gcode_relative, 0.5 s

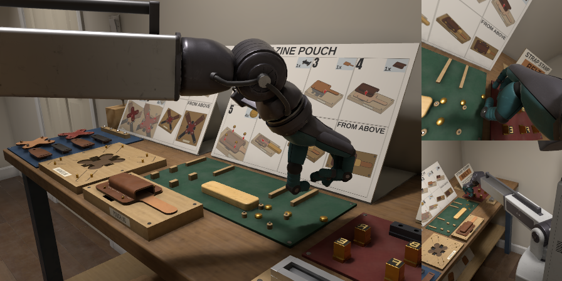R 833 -366 52, 0 2 -100, 97 -25 0, 10, tips 17 27 103, 18 66 105, 6 36 86, -9 31 78, -18 32 70. Base. Camera 385 -740 306, 54 80 -28, 82 -57 -6

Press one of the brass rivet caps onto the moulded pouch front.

G91 G1 X5.1 Y-9.4 Z-35.5 A-0.2 B0.4 C-0.7 S8.2
M100 (index) -1.4 4.1 1.8
M100 (middle) 0.1 1.2 1.9
M100 (ring) 0.3 0.1 2.5
M100 (little) 0.1 0.0 0.8
